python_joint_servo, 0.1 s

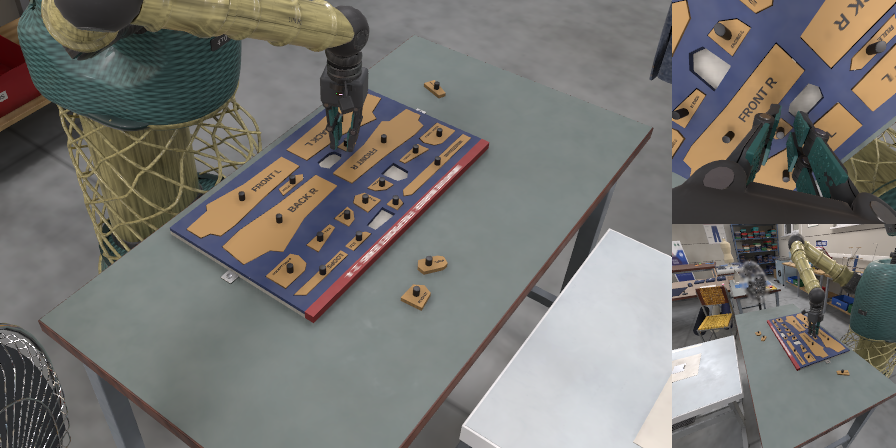R joints 130 30 52 127 -69 -59 150, 548 -51 45, 0 0 -100, -94 -34 0, 20. Torso joints 492. Base. Camera 1214 -1047 996, -40 58 -71, 83 56 -1
arm.servo_j([2.265, 0.528, 0.910, 2.225, -1.209, -1.037, 2.619])
arm.gripper.move(0.020)
torso.move(0.492)
base.move(0.000, 0.000, 0.000)

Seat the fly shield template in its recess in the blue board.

arm.servo_j([2.260, 0.519, 0.939, 2.209, -1.192, -1.058, 2.584])
arm.gripper.move(0.032)
